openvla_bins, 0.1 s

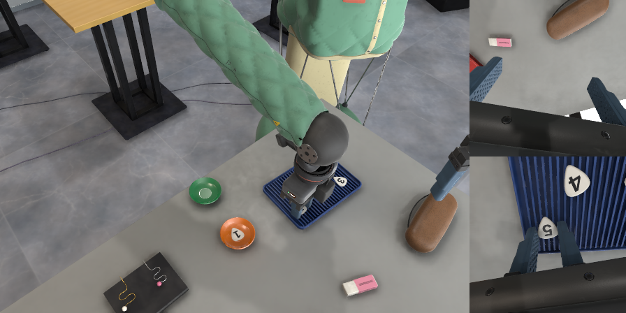R 138 104 757, -1 64 77, 69 -55 47, 25. L 353 45 529, -1 63 77, 99 -8 8, 110. Camera 670, 1 -63 -77

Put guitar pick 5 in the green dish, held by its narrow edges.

128 128 128 128 128 128 1 128 128 128 128 128 128 255
